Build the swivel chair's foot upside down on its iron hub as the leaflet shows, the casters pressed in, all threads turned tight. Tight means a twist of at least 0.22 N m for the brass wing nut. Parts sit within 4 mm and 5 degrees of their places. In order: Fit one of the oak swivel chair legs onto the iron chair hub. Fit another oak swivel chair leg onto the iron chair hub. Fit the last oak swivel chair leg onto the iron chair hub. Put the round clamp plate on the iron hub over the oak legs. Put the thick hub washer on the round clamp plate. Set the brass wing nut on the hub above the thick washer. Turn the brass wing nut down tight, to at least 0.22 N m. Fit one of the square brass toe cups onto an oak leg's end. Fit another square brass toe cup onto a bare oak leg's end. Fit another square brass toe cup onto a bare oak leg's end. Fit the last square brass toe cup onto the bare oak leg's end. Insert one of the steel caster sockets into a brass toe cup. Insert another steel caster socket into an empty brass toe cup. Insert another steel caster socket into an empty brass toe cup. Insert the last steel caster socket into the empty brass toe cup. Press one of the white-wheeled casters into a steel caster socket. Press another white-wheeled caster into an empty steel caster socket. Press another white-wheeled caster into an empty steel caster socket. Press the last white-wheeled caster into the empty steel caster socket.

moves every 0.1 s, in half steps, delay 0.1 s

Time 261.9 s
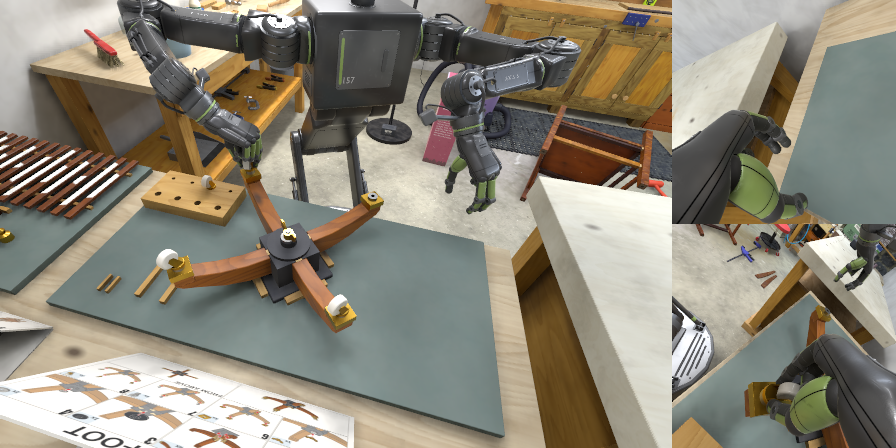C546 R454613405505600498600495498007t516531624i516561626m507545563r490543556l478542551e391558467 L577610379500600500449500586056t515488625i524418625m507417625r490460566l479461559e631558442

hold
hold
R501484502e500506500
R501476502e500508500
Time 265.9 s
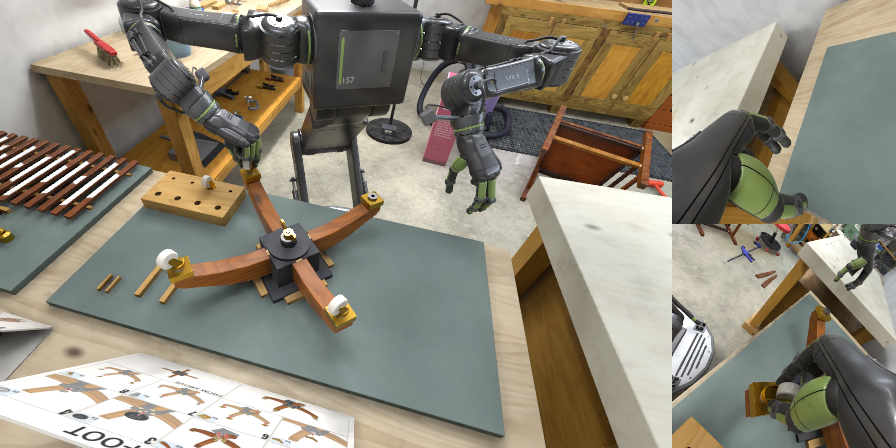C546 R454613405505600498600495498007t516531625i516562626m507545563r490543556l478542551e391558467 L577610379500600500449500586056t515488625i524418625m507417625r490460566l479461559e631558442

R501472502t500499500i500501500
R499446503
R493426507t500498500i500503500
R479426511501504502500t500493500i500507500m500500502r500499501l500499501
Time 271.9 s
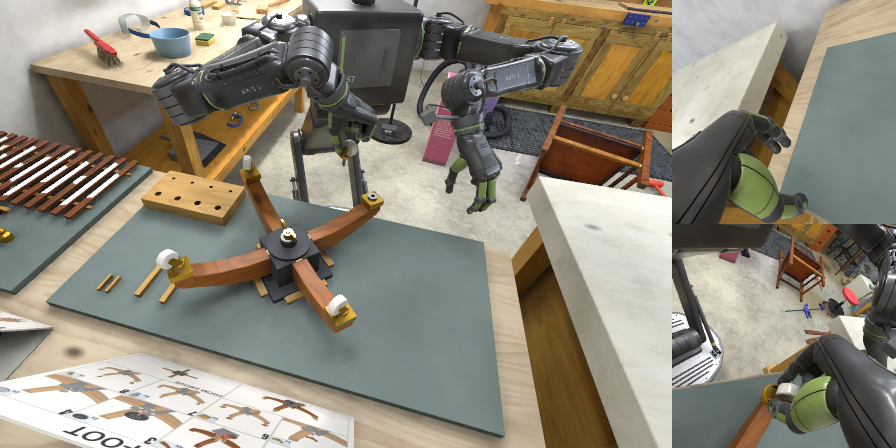C546 R517591389499600500579501562006t515533624i515563626m507545563r490543556l478542551e438572397 L577611379500600500449500586056t515488625i524418625m507417625r490460566l479461559e631557442

R581538479499478498500e585514470
R552548486499484498500
R526544493499492498500
R509524499
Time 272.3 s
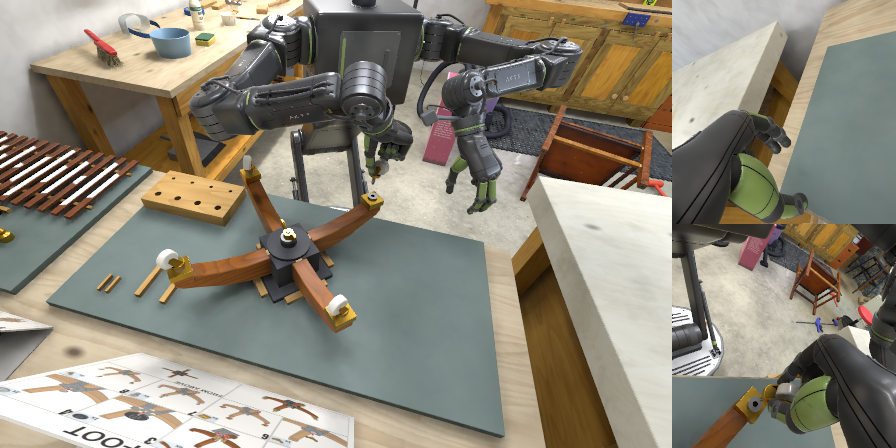C546 R529600385499600500570501571006t515533624i515563626m507545563r490543556l478542551e451575393 L578610379500600500449500586056t515488625i524418625m507417625r490460566l479461559e631558442

hold
hold
hold
hold
hold
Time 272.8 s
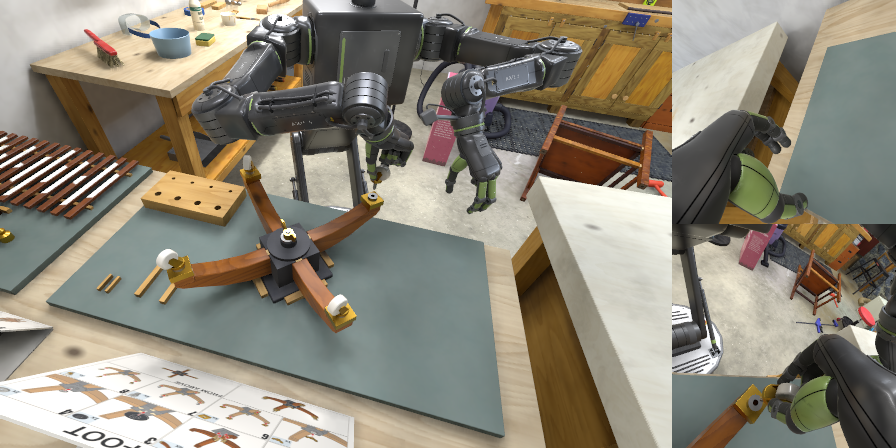C546 R530601385500600500570500571006t515533624i515563626m507545563r490543556l478542551e451576393 L577610379500600500449500586056t515488625i524418625m507417625r490460566l479461559e631558442

R498498501
R497498502
hold
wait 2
R500506500502502499500
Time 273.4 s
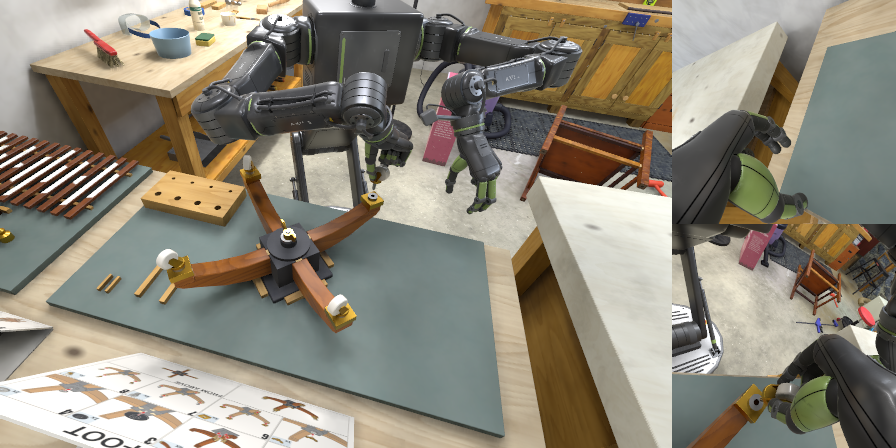C546 R529601385500600500570500571006t515533624i515563626m507545563r490543556l478542551e450576393 L577610379500600500449500586056t515488625i524418625m507417625r490460566l479461559e631558442

R500516500502504499500
R500518500502504499500
R500514500
R500510500
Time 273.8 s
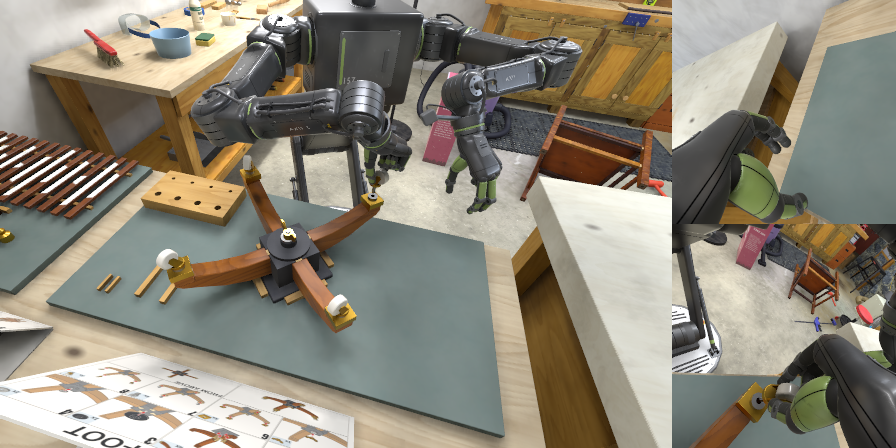C546 R529605385500600501572499570006t515533624i515563626m507545563r490543556l478542551e450578394 L577610379500600500449500586056t515488625i524418625m507417625r490460566l479461559e631558442

R499506503
R499508503
R499510503
R499508503
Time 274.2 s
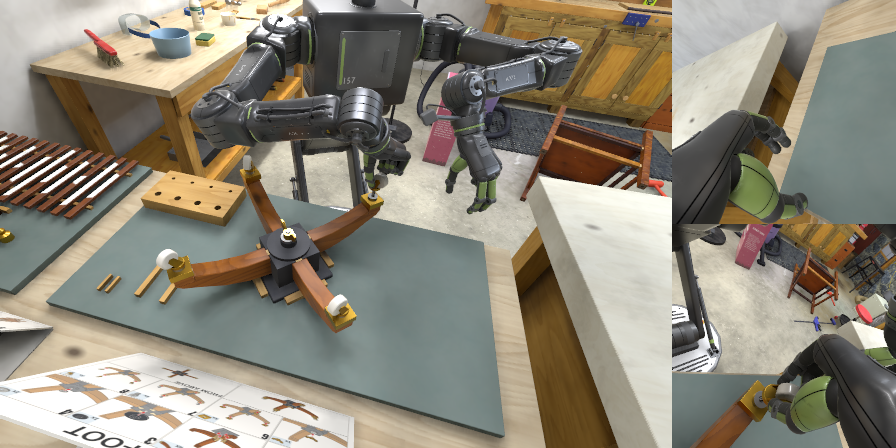C546 R529607385500600501572499570006t515533624i515563626m507545563r490543556l478542551e449580394 L577610379500600500449500586056t515488625i524418625m507417625r490460566l479461559e631558442

hold
hold
hold
R499512503499502498500
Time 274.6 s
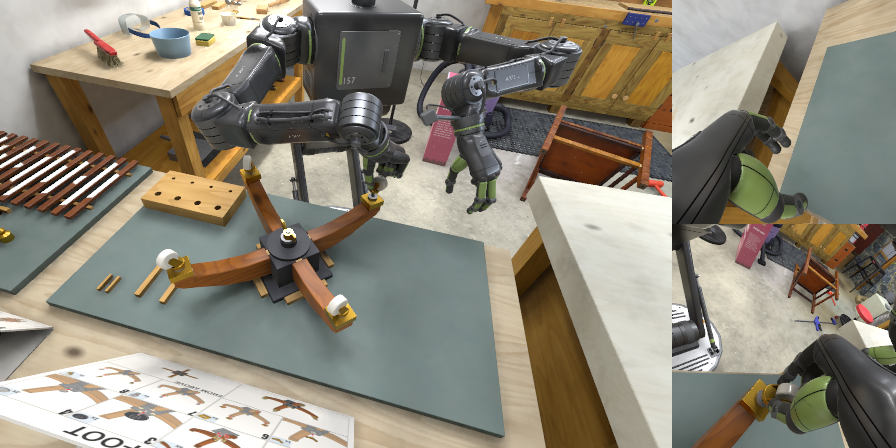C546 R529608385500600501572499570006t515533624i515563626m507545563r490543556l478542551e449580394 L577610379500600500449500586056t515488625i524418625m507417625r490460566l479461559e631558442

R499528503
R498532501
R498530501
R500528500500500500500
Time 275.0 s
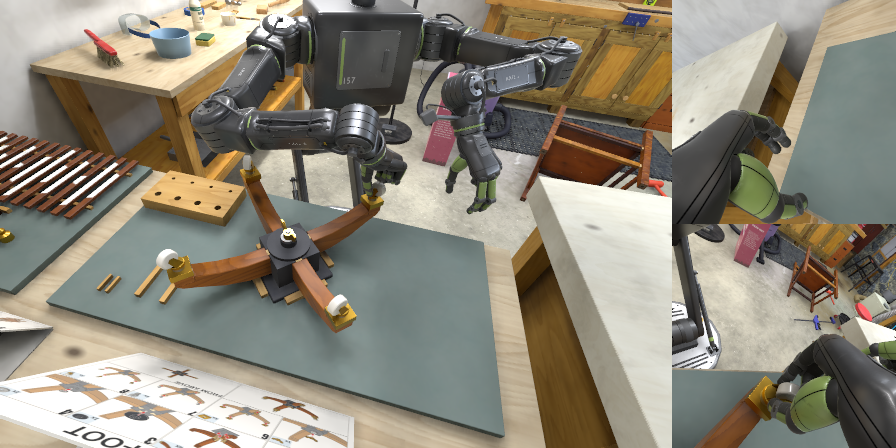C546 R529613385502600500572498569006t515533624i515563625m507545563r490543556l478542551e448583395 L577610379500600500449500586056t515488625i524418625m507417625r490460566l479461559e631558442

R500536500
R498530501
R498526501501500502500
R497514499
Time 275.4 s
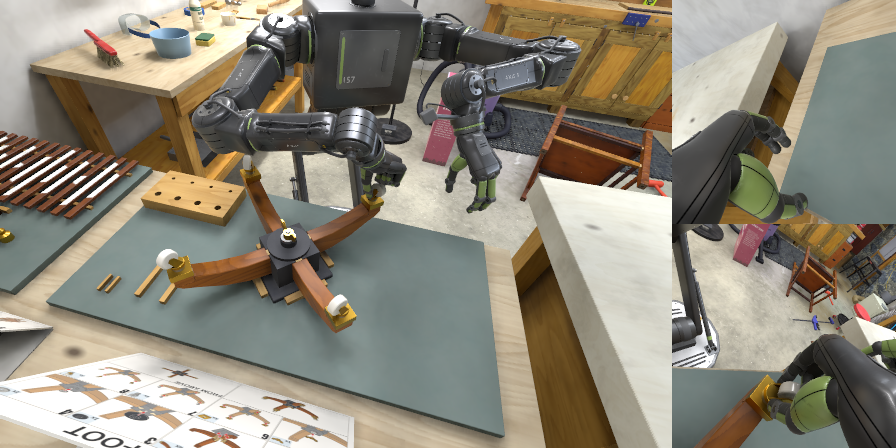C546 R529615385503600500572498569006t516532624i515562625m507545562r490543556l478542551e448584395 L577610380500600500449500586056t515488625i524418625m507417625r490460566l479461559e631558442

R497500499
R497490499
R498482501
hold
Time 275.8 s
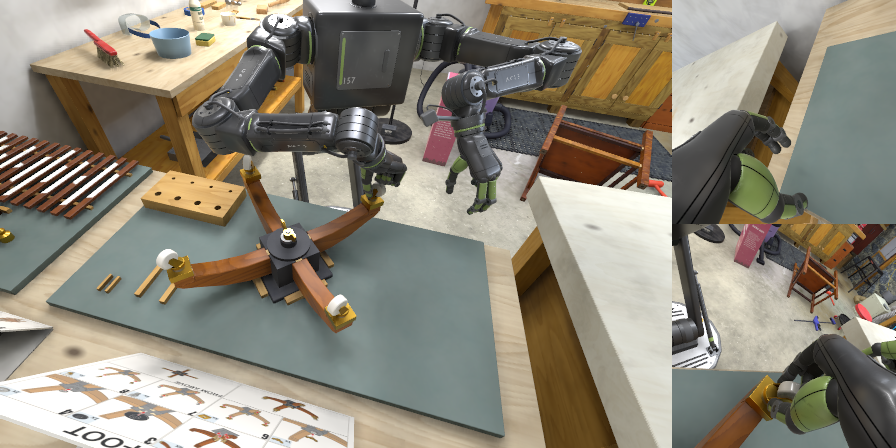C546 R529614385501600501572498569006t516533624i515563626m507545563r490543556l478542551e448583395 L577610379500600500449500586056t515488625i524418625m507417625r490460566l479461559e631558442

hold
R499486503
hold
Rt501515495i503484494
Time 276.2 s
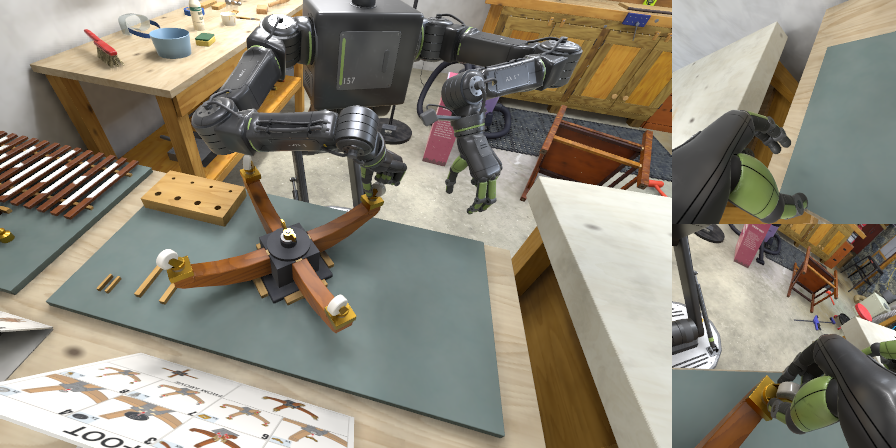C546 R529613385501600501572498569006t516533624i515563626m507545563r490543556l478542551e448583395 L577610379500600500449500586056t515488625i524418625m507417625r490460566l479461559e631558442

R501492502t500505499i501494499
Rt500499500i500501500
R499478503t500497500i499503500e502484496
R498456501t500501500i500500499e503472493
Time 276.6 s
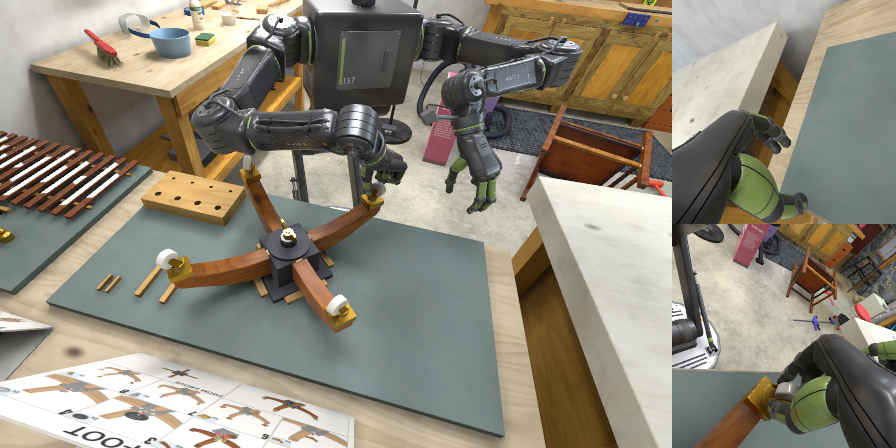C546 R529611385502600501572498569010t516530625i515565626m507545563r490543556l478542551e448582395 L577610379500600500449500586056t515488625i524418625m507417625r490460566l479461559e631557442

R490434499t500499500i500502500
R480422498t500492500i500508500m500500502r500498502l500499502
R455430493t500479500i500520500m500500504r500499504l500499503
R429448489m499500506r500498507l501497504
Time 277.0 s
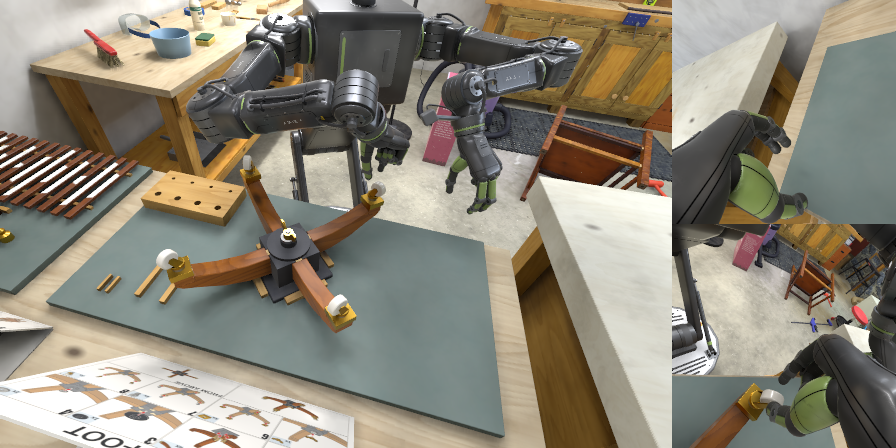C546 R525596384502600501572498569022t516522625i515574626m507544565r490542558l478541552e446575394 L577610379499600500449500586056t515488625i524418625m507417625r490460566l479461559e631557442

R415456485m499500506l501499505
R418460486t499495500m499500506r500500504
R434468490m500499505r500500502l500500503e464478514
R452476492499500503500r500500502e476484511
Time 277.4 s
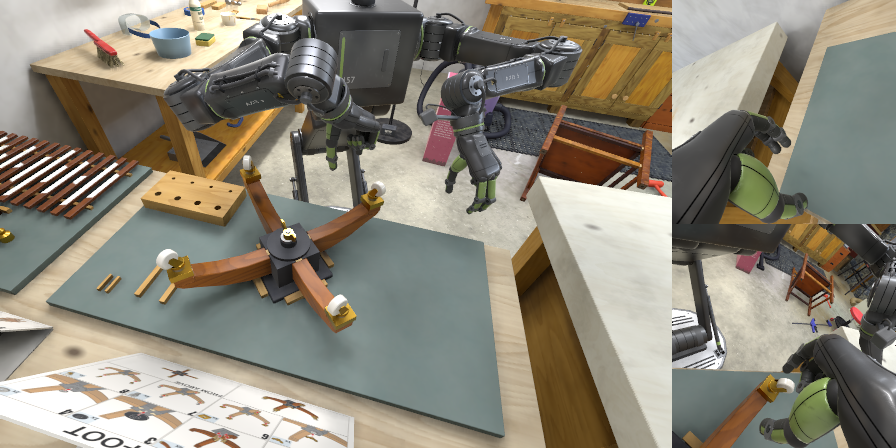C546 R508588381502600501572497569040t515509625i515585625m506544573r490541564l478539557e436571398 L577610379500600500449500586056t515488625i524418625m507417625r490460566l479461559e631557442

R476486496l500500502e489490505
Re500500500
Rr500499501
hold
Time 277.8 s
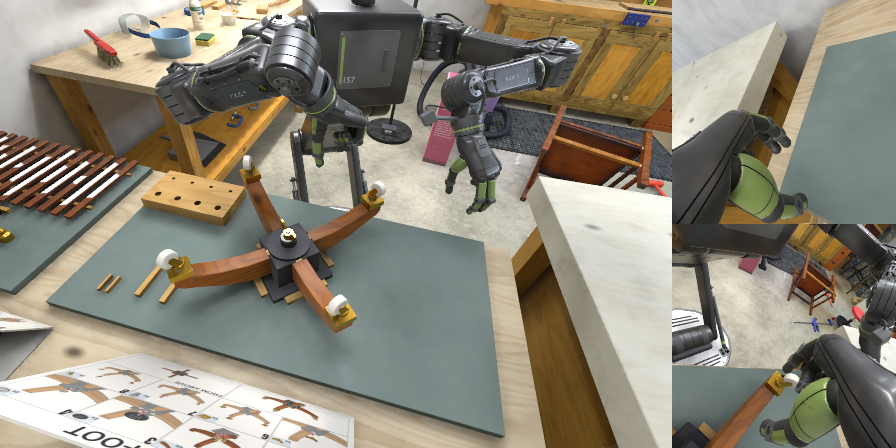C546 R504586380502600501573498569040t515509625i515585625m506543574r490541565l478539559e434570398 L577610379500600500449500586056t515488625i524418625m507417625r490460566l479461559e631557442

R500500504
hold
hold
hold
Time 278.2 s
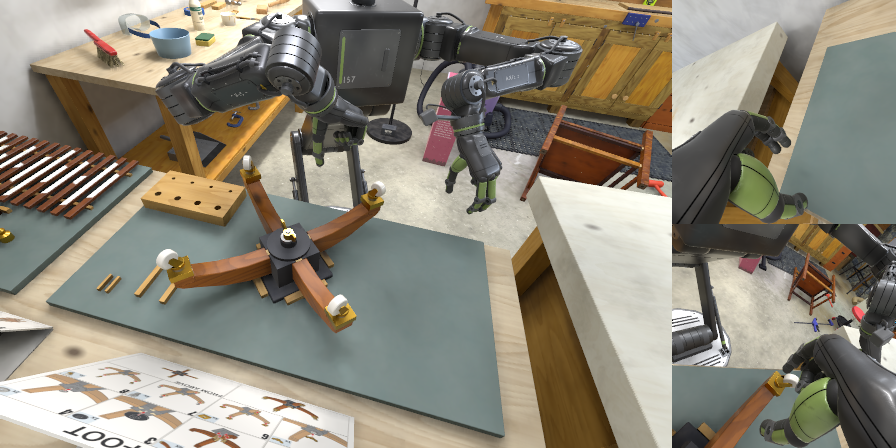C546 R504587381501600501573498569040t515509625i515585625m506543574r490540566l478539559e434570399 L577610379500600500449500586056t515488625i524418625m507417625r490460566l479461559e631557442

hold
hold
hold
hold
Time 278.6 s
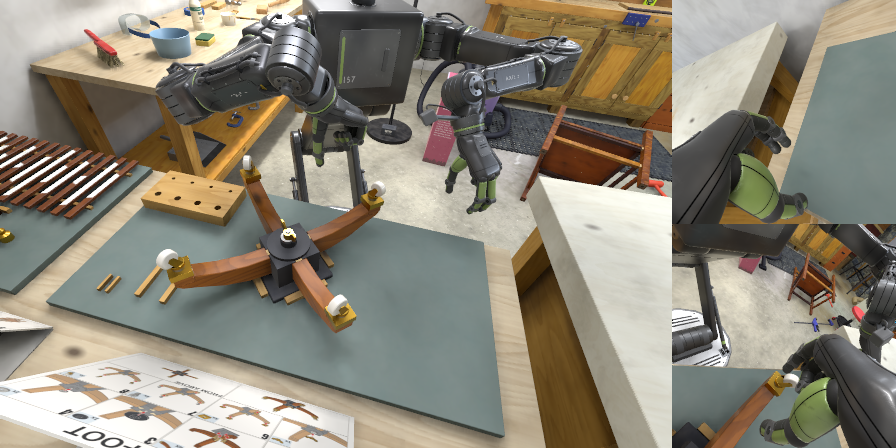C546 R504587380501600501573498569040t515509625i515585625m506543574r490540566l478539559e434570399 L577610379500600500449500586056t515488625i524418625m507417625r490460566l479461559e631557442

hold
hold
hold
hold
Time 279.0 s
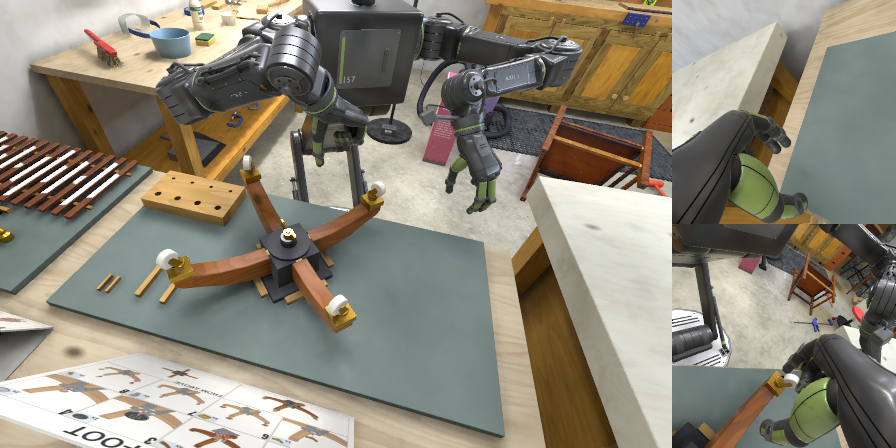C546 R504587381501600501573498569040t515509625i515585625m506543574r490540566l478539559e434570399 L577610379500600500449500586056t515488625i524418625m507417625r490460566l479461559e631557442

done
